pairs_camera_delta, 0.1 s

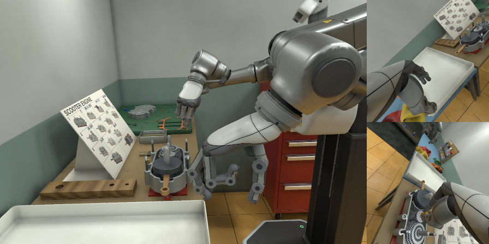R 10 8 895, -20 90 38, -35 29 -89, 0, tips 17 38 134, 18 59 135, 7 48 68, -11 47 60. L 78 116 428, 4 95 30, 97 4 -26, 58, tips 13 -14 134, 26 -88 135, 7 -88 135, -11 -44 71. Base. Camera 1243, -4 -95 -30

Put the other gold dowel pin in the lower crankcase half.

R: position x=+1 y=+3 z=+0 grip=+1 thumb thumb_x=+1 thumb_y=+11 thumb_z=-3 index index_x=+2 index_y=-11 index_z=-3 middle middle_x=+0 middle_y=+0 middle_z=+0 ring ring_x=+0 ring_y=-1 ring_z=+0 | L: position x=+0 y=+0 z=+0 rotation rx=+0.0 ry=+0.0 rz=+0.0 grip=+1 thumb thumb_x=+0 thumb_y=+0 thumb_z=+0 index index_x=+0 index_y=+0 index_z=+0 middle middle_x=+0 middle_y=-1 middle_z=+0 ring ring_x=+0 ring_y=+0 ring_z=+0 | base forward=+0 left=+0 turn_left=+0.0
